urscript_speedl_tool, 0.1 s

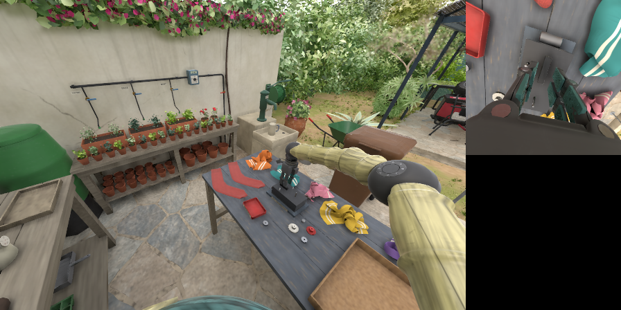R 328 675 705, 0 100 0, 83 0 56, 31. Base. Camera 810, 0 56 83, 100 0 0

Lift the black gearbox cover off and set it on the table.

speedl(in_tool([-0.007, -0.002, 0.084, 0.00, 0.00, 0.00]), a=5)
rq_move(185)
set_base([0.000, 0.000, 0.00])
